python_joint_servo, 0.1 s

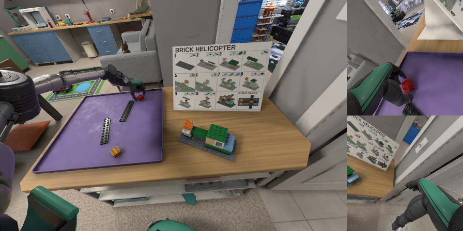R joints 76 79 -13 128 -89 107 -137, 390 -303 357, 0 0 -100, 100 -1 0, 96, tips 15 -12 123, 21 106 124, 4 106 125, -13 107 122, -28 104 102. L joints 107 58 -119 57 128 -36 -32, 656 464 26, 0 -2 -100, -97 26 -1, 28, tips 15 -17 125, 15 -77 126, 7 -43 74, -10 -40 66, -21 -39 60. Torso joints 167. Base. Camera 180 32 459, 63 30 -71, 36 -93 -8
right.servo_j([1.334, 1.382, -0.226, 2.243, -1.555, 1.869, -2.392])
right.gripper.move(0.096)
right.move_thumb(0.015, -0.012, 0.123)
right.move_index(0.021, 0.106, 0.124)
right.move_middle(0.004, 0.106, 0.125)
right.move_ring(-0.013, 0.107, 0.122)
right.move_little(-0.028, 0.104, 0.102)
left.servo_j([1.870, 1.020, -2.079, 1.003, 2.226, -0.629, -0.566])
left.gripper.move(0.028)
left.move_thumb(0.015, -0.017, 0.125)
left.move_index(0.015, -0.077, 0.126)
left.move_middle(0.007, -0.043, 0.074)
left.move_ring(-0.010, -0.040, 0.066)
left.move_little(-0.021, -0.039, 0.060)
torso.move(0.167)
base.move(0.000, 0.000, 0.000)

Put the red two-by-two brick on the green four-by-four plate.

left.gripper.move(0.020)
left.move_thumb(0.015, -0.023, 0.125)
left.move_index(0.015, -0.071, 0.126)
left.move_ring(-0.010, -0.040, 0.067)
left.move_little(-0.021, -0.040, 0.059)
